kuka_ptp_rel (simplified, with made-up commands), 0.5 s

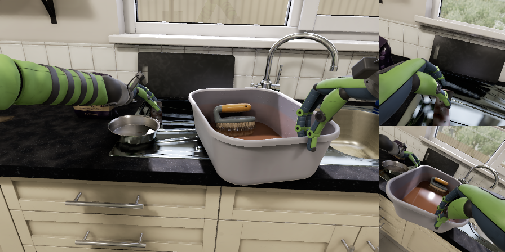R joints 14 11 -22 102 49 38 -83, 591 -501 122, 15 17 -97, 97 18 18, 7, tips 15 27 147, 24 48 145, 6 50 144. L joints -26 81 -23 35 -62 8 118, 975 -129 42, 49 -57 -66, -86 -44 -26, 37, tips 15 -15 146, 24 -67 144, 6 -67 143. Torso joints 428. Camera 164 -273 335, 91 2 -42, 3 -100 3

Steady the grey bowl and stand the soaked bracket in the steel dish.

R: GRIP(0.0)
L: PTP_REL {A1 -0.04, A2 0.14, A3 -0.30, A4 -0.02, A5 -0.01, A6 -0.14, A7 0.31}
L: GRIP(36.8)
